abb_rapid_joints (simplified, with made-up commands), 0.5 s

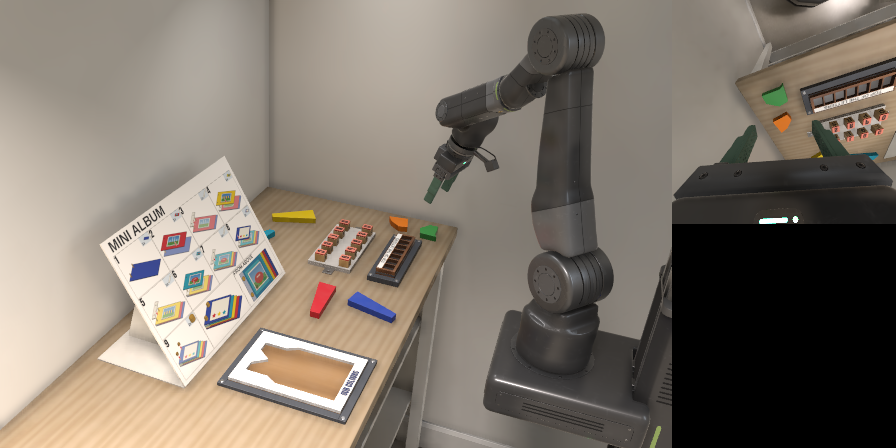R joints 42 24 97 13 44 -35, 390 -331 135, 31 -6 -95, 26 97 2, 79. Torso joints 392. Base. Camera 111 1247 906, 28 -83 -48, -94 -35 5
MoveAbsJ [41.7,23.8,96.8,13.5,44.1,-35.2], v10, fine, tool0;
g_MoveTo 78.8;
Set_torso [392.2];
Set_base [0.0,0.0,0.0];

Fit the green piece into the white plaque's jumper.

MoveAbsJ [41.7,23.4,96.4,13.3,44.7,-34.9], v150, fine, tool0;
Set_torso [341.0];
Set_base [0.0,0.1,0.0];
